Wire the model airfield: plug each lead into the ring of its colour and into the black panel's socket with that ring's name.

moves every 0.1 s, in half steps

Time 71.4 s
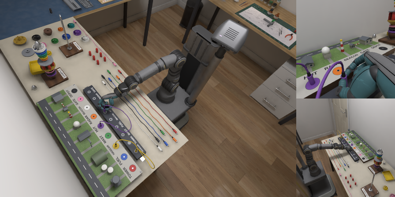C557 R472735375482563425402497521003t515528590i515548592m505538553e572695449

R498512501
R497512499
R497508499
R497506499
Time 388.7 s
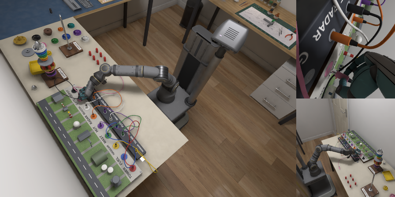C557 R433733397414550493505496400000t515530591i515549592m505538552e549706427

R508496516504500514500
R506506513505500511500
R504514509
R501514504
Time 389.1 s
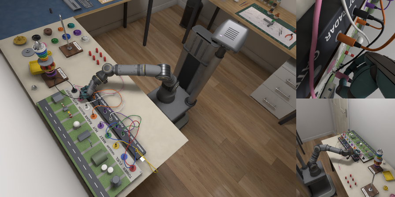C557 R434733399411545495506499400000t515530591i515549592m505538552e551704429

R499508498
R493502483
R488500467
R483500453
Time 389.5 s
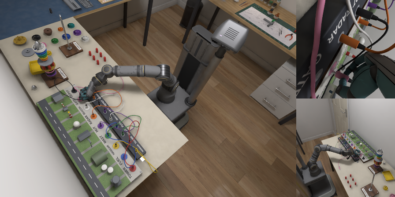C557 R434734397411544495506499400000t515530591i515549592m505538552e550705427

R483500449
R483500449
R484498455
R493494478
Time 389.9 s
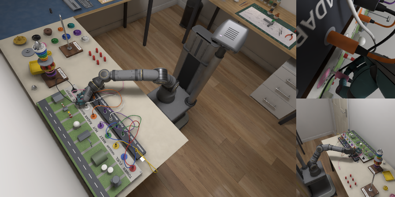C557 R431735388411545495506500400000t515530591i515549592m505538552e547709424

R502490506
R509488528e512490507
R512492535
R513494537
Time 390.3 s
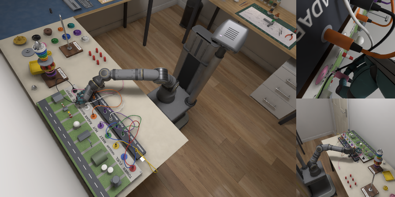C557 R431733391411544495506499400000t515530591i515549592m505538552e548708424

R512496535
R508498526
hold
hold
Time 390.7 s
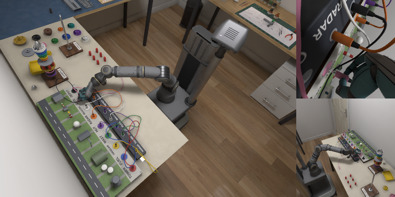C557 R433733395410544495506499400000t515530591i515549592m505538552e550706427

hold
hold
hold
hold
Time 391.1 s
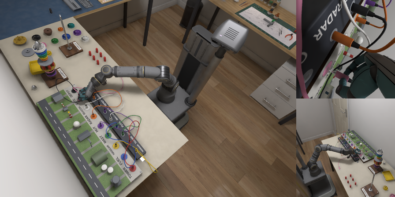C557 R433733395411544495506499400000t515530591i515549592m505538552e550706427

hold
hold
hold
R500502500497500499500
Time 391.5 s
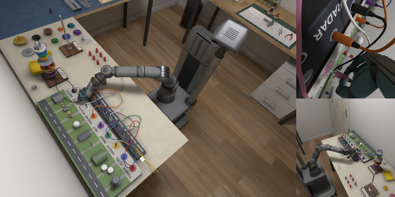C557 R433733395411544495506499400000t515530591i515549592m505538552e550706427

R500506500
R498510501496500498500
R498510501
R500510500
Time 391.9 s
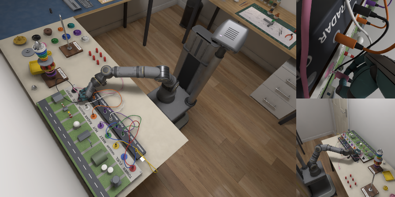C557 R433734396411545494506497400000t515530591i515549592m505538552e550706427

R499510498
R499508498
R497508499
R499506498
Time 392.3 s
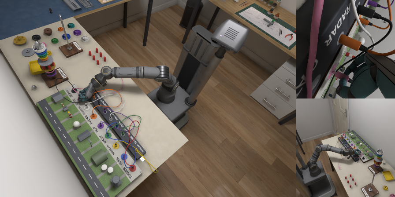C557 R433735395411545494506497400000t515530590i515549592m505538552e550706427

hold
R502506499
R502506503
R501506504
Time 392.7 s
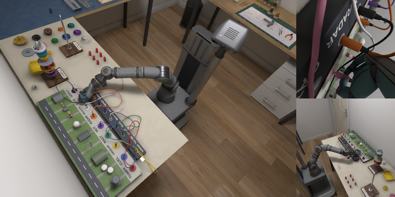C557 R433736395411545494506497400000t514530590i515549592m505538552e550706427

R496506505
R493506500
R492506498
R495508496
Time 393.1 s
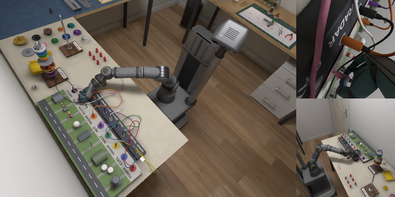C557 R433736395411545494506497400000t514530590i515549592m505538552e549706427

R499508496
R502508499
R502508503
R499506503
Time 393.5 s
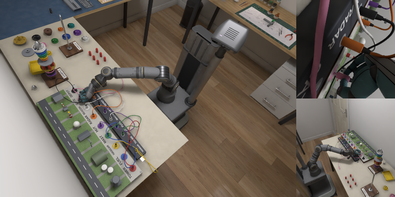C557 R433736395411545494506497400000t513530590i515549592m505538552e550706427

R497506502
R494506502
hold
hold
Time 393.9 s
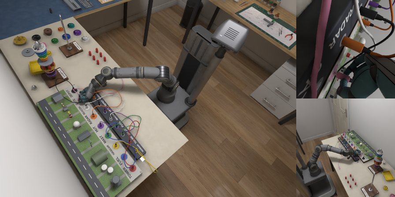C557 R433736395411545494506497400000t514530590i515549592m505538552e550706427

hold
R496508505t503515492i503485491m500500501
R497512507t504523485i505478484
R498514504t505525482i506477481
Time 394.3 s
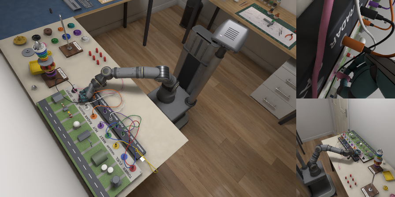C557 R433736395411545493506497400000t513531590i515549592m505538553e550706427

R498516501502500499500i506476481
R498514497
R495516496
R494516499
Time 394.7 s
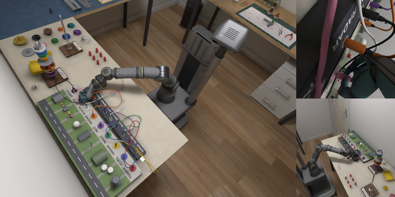C557 R433737395411545493506497400000t512532590i515549592m505538553e550706426

R492516503
R494516509
R495518511
R498518508
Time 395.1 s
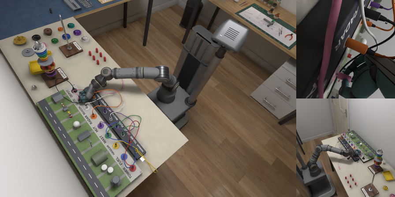C557 R433738395411545493506497400000t511532590i515549592m505538553e549706427

R498518504
R497520502
hold
hold
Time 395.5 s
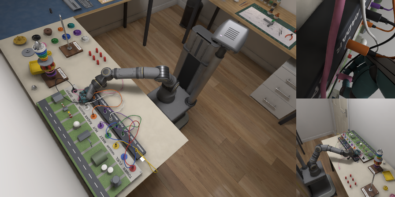C557 R434738395411545493506497400000t509533589i515549592m505538553e549706427

R493518504
hold
hold
R494518506
